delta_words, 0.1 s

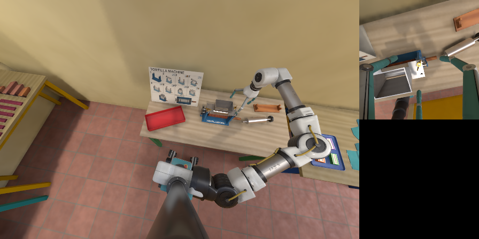R 426 777 418, 0 100 0, 60 0 -80, 134, tips 0 -75 200, 62 36 199, -63 36 199. Base. Camera 1019, -1 93 36, 100 1 0

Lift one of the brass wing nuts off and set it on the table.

R left 2 down 22 ccw 1 close 20t500511500i489494500m511494500 B500500500
